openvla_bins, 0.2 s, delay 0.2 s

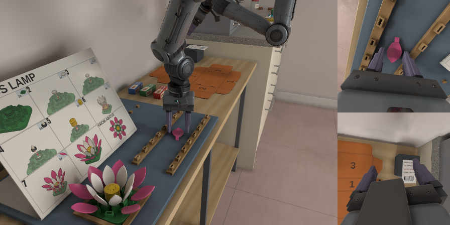R 113 -449 1532, -47 52 71, 19 -72 67, 94. L 31 49 942, 0 89 46, -100 -4 9, 46. Base. Camera 512, 0 -89 -46

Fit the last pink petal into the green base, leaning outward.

128 128 128 128 128 128 255 128 130 129 127 128 128 77 128 128 128
